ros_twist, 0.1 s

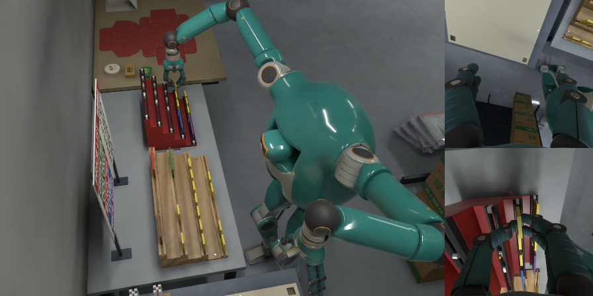R 281 -646 914, -1 -1 -100, -97 25 1, 1, tips 0 -8 145, 12 9 146, -12 10 146. L 332 407 1155, 0 0 -100, 0 -100 0, 126, tips 0 75 145, 12 -74 147, -12 -74 147. Base. Camera 717 689 2083, -30 -58 -76, -90 42 4

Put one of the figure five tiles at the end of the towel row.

right_twist: {linear: {x: 0.000, y: 0.002, z: -0.026}, angular: {x: 0.00, y: 0.00, z: 0.00}}
right_gripper: {position: 0.000}
right_thumb: {thumb_x: 0.000, thumb_y: 0.000, thumb_z: 0.000}
right_index: {index_x: 0.000, index_y: 0.000, index_z: 0.000}
right_middle: {middle_x: 0.000, middle_y: 0.000, middle_z: 0.000}
left_twist: {linear: {x: 0.000, y: 0.000, z: 0.000}, angular: {x: 0.00, y: 0.00, z: 0.00}}
left_gripper: {position: 0.126}
left_thumb: {thumb_x: 0.000, thumb_y: 0.000, thumb_z: 0.000}
left_index: {index_x: 0.000, index_y: 0.000, index_z: 0.000}
left_middle: {middle_x: 0.000, middle_y: 0.000, middle_z: 0.000}
cmd_vel: {linear: {x: 0.000, y: 0.000}, angular: {z: 0.00}}
